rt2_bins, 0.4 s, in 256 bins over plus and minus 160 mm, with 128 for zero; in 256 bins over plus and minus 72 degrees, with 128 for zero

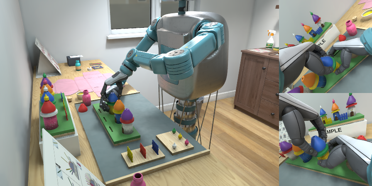R 493 82 60, 0 87 -50, 100 0 0, 37, tips 16 21 124, 21 73 125, 5 73 125. L 492 82 109, 5 0 -100, -99 9 -5, 39, tips 16 -20 124, 22 -73 125, 4 -75 125. Base. Camera 753 1011 520, -37 -85 -37, -92 40 -1

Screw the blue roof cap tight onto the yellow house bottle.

0 128 128 128 128 128 128 196 128 128 128 128 128 128 128 128 128 125 129 127 128 128 58 192 128 128 128 128 128 128 128 128 128 128 128 128
